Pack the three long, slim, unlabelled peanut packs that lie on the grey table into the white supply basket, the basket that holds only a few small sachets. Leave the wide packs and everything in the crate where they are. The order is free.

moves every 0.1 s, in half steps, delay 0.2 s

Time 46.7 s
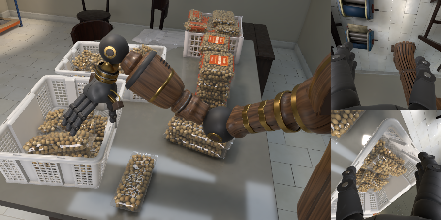C536 R458628413469594487428468438126t500424645i523574646m500574647r477574647e548615401 L471595220500600500521500598126t500576645i523426647m500426647r477426647e533491182

R558504491481528492500
R556508489483528490500
R554510486483528488500
R554510486484528486500
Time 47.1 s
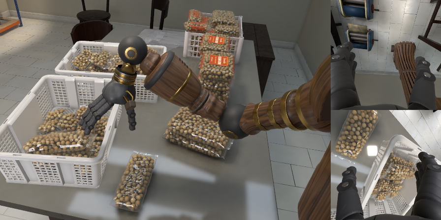C536 R471630411472594481415467460126t500424645i523574646m500574647r477574647e561617407 L472595220500600500521500598126t500576645i523426647m500426647r477426647e533491182

R554510488486528484500
R554510488486528482500
R550512488486528482500
R542516489486528482500 L500500502
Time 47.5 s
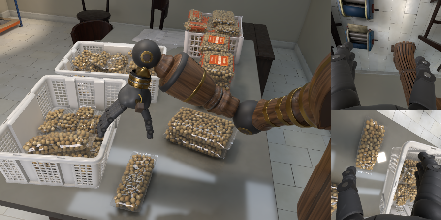C536 R483632408478595476405474484126t500424645i523574646m500574647r477574647e571617413 L472595220500600500520500598126t500576645i523426647m500426647r477426647e533491182

R531520490486528484500
R517528490484528486500
R501538492483528488500
R489548493483524490500
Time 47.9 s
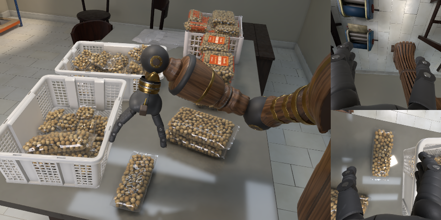C536 R490637405484594470401485507126t500424645i523574646m500574647r477574647e578616415 L472595221500600500521500598126t500576645i523426647m500426647r477426647e533491182

R484556496487520494500
R488554497490512497500
R494542499
R498524500500502500500
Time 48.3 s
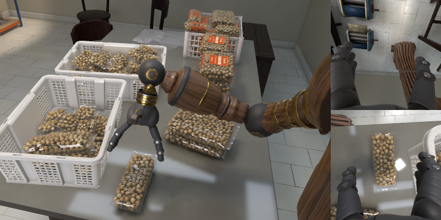C536 R487648404484591462403492523126t500424645i523574646m500574647r477574647e577620411 L471595221500600500521500598126t500576645i523426647m500426647r477426647e533491182

hold
L502498498
hold
L496500503
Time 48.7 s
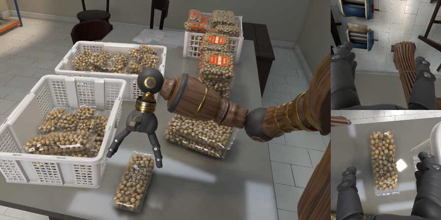C536 R487651404483591462403492524126t500424645i523574646m500574647r477574647e578622409 L472595220500600500520500598126t500576645i523426647m500426647r477426647e534491182

hold
hold
R498498498
hold
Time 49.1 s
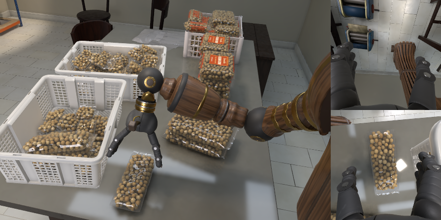C536 R487652404483591462403492524126t500424645i523574646m500574647r477574647e578621410 L471595221500600500521500598126t500576645i523426647m500426647r477426647e533490183

hold
R498500498
hold
R502502498t500504500i500496500m500496500r500496500 L502498498
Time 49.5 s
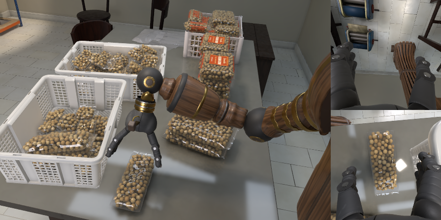C536 R487652404483591462403492524126t500424645i523574646m500574647r477574647e577622409 L471595221500600500521500598126t500576645i523426647m500426647r477426647e533491182

R503524494500498500500t500512500i500488500m500488500r500488500
R501552488500496500500i500488500m500488500 L500500498
R500576484500496500500t500509499i500489499m500489499r500490499
R498588484500496500500t500507499i500489499m500489499r500490499
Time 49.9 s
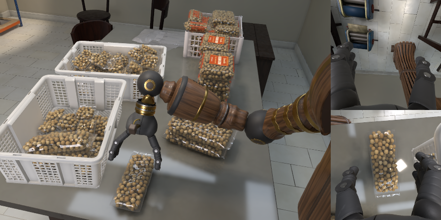C536 R487657403484591462403492523112t500434646i523563647m500563647r477564647e578624406 L472595220500600500521500598126t500576645i523426647m500426647r477426647e533491182

R499576488t500506500i500488500m500489500r500489500
R499552492t500507500i500487500m500488500r500488500
R500530496t500507499i500487500m500487500r500488500
R502514498t500508499i500487500m500488500r500488500
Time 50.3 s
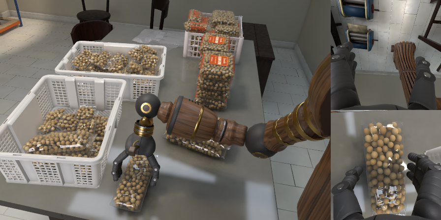C536 R486673400485591461402493521092t500441645i523549646m500550647r477551647e577629399 L472595221500600500521500598126t500576645i523426647m500426647r477426647e533491182

R502506500t500509499i500488500m500488500r500488500
Rt500510500i500495500m500495500r500489500
Rt500511500i500495500m500495500r500495500
Rt500512500i500496500m500495500r500495500
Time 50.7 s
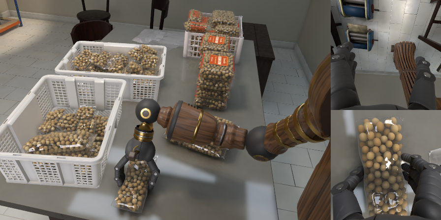C536 R486675400485591462402492521072t500449645i523538646m500539647r477539647e577630398 L472595221500600500521500598126t500576645i523426647m500426647r477426647e533491182

Rt500512500
Rt500501500i500499500m500499500r500499500
Rt500504500i500496500m500496500r500496500
Rt500509499i500493499m500494499r500493499
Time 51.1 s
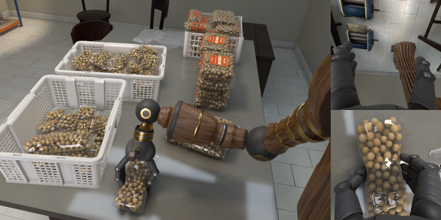C536 R486675400485591462402492521062t500457645i523536646m500537647r477537647e578630398 L472595221500600500521500598126t500576645i523426647m500426647r477426647e533491182

Rt500512499i500492499m500492499r500492499
R502500498t500512499i500493499m500493499r500493499
R504498498t500511499i500493499m500493499r500493499 L502498498
Rt500510499i500493500m500493500r500493500
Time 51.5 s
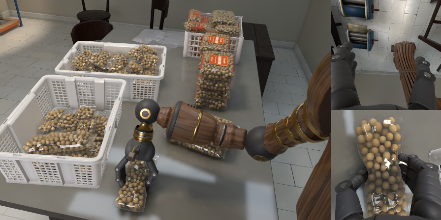C536 R486676399485591462402492521053t500462644i523532646m500532646r477532646e578630398 L472595220500600500520500598126t500576645i523426647m500426647r477426647e534491182

Rt500507500
Rt500504500
hold
Rt500502500
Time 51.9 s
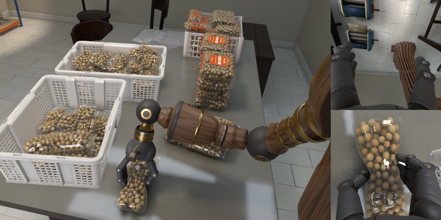C536 R487675399485591462402492521045t500465645i523529646m500528646r477529647e578630398 L472595220500600500521500598126t500576645i523426647m500426647r477426647e533491182

Rt500502500m500498500 L502498502
Rt500501500 L502498500
Rm500499500
Ri500498500r500498500 L500500500
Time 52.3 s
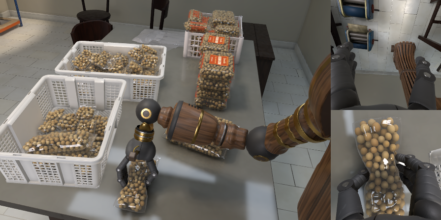C536 R487675400485591462402492521046t500464645i523528646m500528647r477528647e578630399 L472595220500600500521500598126t500576645i523426647m500426647r477426647e533491182

Rt500501500
hold
hold
hold
hold
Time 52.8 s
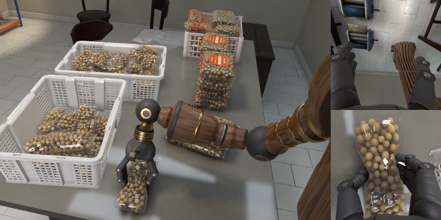C536 R487675399485591462402492521047t500463645i523528647m500528647r477529647e578630399 L472595221500600500521500598126t500576645i523426647m500426647r477426647e533491182

hold
hold
hold
hold
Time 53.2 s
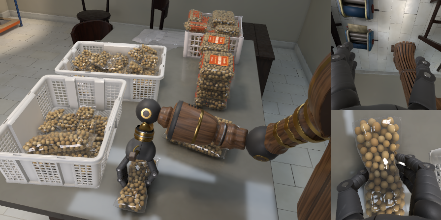C536 R487675400485591462403492521047t500463645i523528647m500528647r477529647e578630399 L472595221500600500521500598126t500576645i523426647m500426647r477426647e533491182

hold
hold
Rm500499500
hold
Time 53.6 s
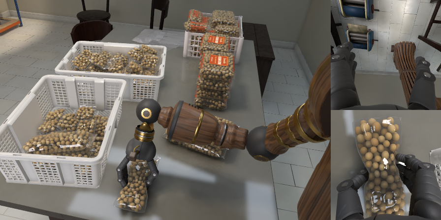C536 R487675400485591462403492521048t500463645i523528647m500528647r477529647e578630399 L471595221500600500521500598126t500576645i523426647m500426647r477426647e533491182

hold
hold
R500500500
hold
hold
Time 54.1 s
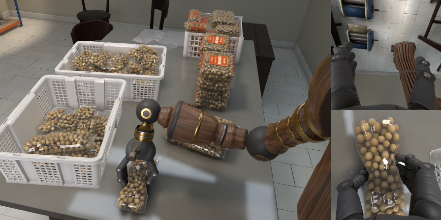C536 R487675400485591462402492521048t500463645i523528647m500528647r477529647e578630399 L472595221500600500521500598126t500576645i523426647m500426647r477426647e533491182

hold
hold
hold
hold
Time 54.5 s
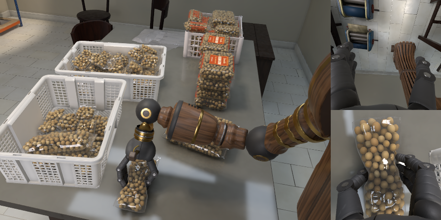C536 R486675400485591462402492521048t500462645i523528647m500528647r477528647e578630399 L471595221500600500521500598126t500576645i523426647m500426647r477426647e533491182

R502498498
R500490500t500505499i500497499m500497499r500497499
R500478502t500507499i500496499r500496499
R500462502
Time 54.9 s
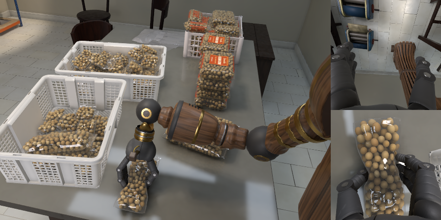C536 R487674399485591462402492521048t500463645i523528647m500528647r477528647e578630399 L472595220500600500521500598126t500576645i523426647m500426647r477426647e533490183

R502444500i500496500r500496499
R506420503500504502500t500506499m500497500
R509404507502508502500
R511400511502512500500
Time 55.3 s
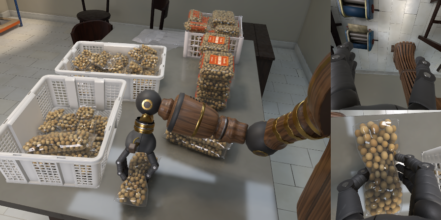C536 R487662400483591462403492522045t500464645i523526647m500527646r477527647e579626404 L471595221500600500521500598126t500576645i523426647m500426647r477426647e533491183

R510398515502516500500t500506499
R504398519504520500500i500497499m500497499
R491402523504524502500r500496499
R474410529504528500500
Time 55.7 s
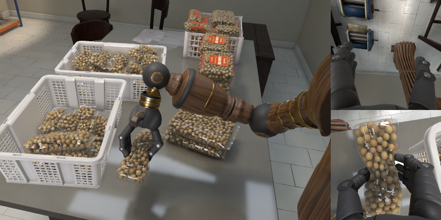C536 R489640404478592467406490534044t500465645i523526647m500527647r477527646e581617415 L472595221500600500521500598126t500576645i523426647m500426647r477426647e533491182

R462420534504530500500
R451438538504532500500
R445454542504534500500
R440470543506536501500
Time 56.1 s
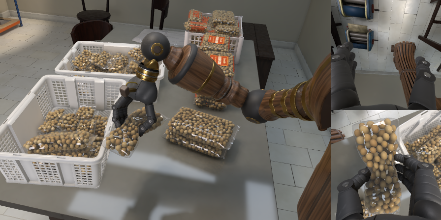C536 R481623411471593476417488554043t500465645i523525646m500526646r477526646e572611418 L472595220500600500520500598126t500576645i523426647m500426647r477426647e533491182

R438482543506534501500
R438494543506534503500i500497500
R438504545505534505500
R438510545505534505500
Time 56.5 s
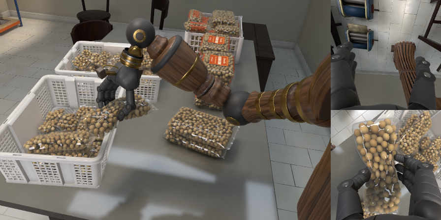C536 R467619421465593487434486574043t500466645i523525646m500526646r477526646e558611412 L472595220500600500521500598126t500576645i523426647m500426647r477426647e533491182

R436514545505534505500m500497500
R436518545505534507500
R436520545503534508500
R436520547503534508500t500506499
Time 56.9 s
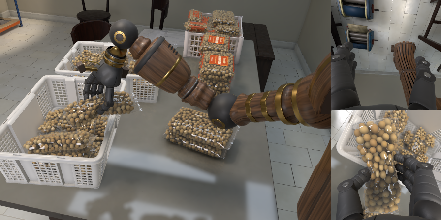C536 R453622431461592499455482588042t500466645i523525647m500526647r477526646e547609406 L472595221500600500521500598126t500576645i523426647m500426647r477426647e533491182

R436522547505534511500
R436528545505534513500
R438534545503532512500i500497499
R442544545504532515500
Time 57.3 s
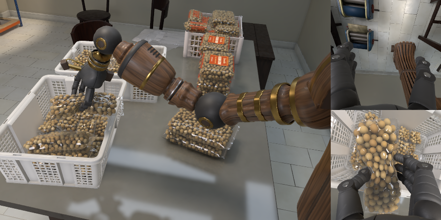C536 R438627442456589511481478596042t500466645i523525647m500526647r477526646e537605402 L472595221500600500521500598126t500576645i523426647m500426647r477426647e533491182

R446554544504530517500
R459572537502524514500
R475582525503518510500 L504498498
R488582513 L502498500
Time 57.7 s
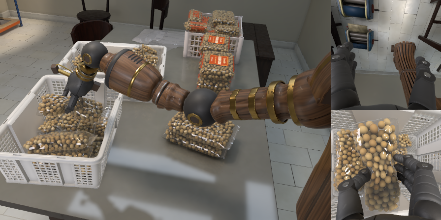C536 R426640451451584522504477597041t500466645i523524646m500525647r477526646e530600398 L472595220500600500520500598126t500576645i523426647m500426647r477426647e534491182

R497574506 L498500502
R502558504
R502542502
R502524500 L502498500
